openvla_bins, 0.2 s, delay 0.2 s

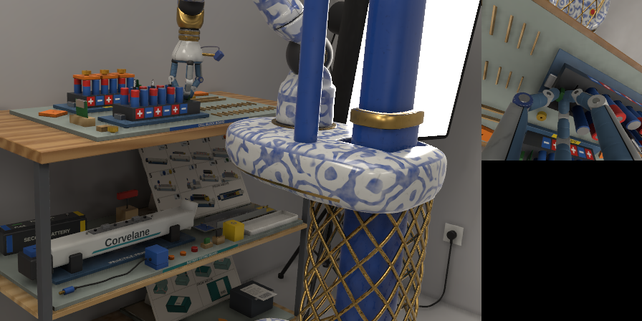R -154 -187 1742, -7 97 22, -70 11 -70, 4, tips 0 -12 146, 6 7 144, -5 7 144. Base. Camera 1186, 5 -97 -24

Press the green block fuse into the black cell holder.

128 106 122 128 128 128 9 128 128 128 127 128 128 128 128 128 128 128 128
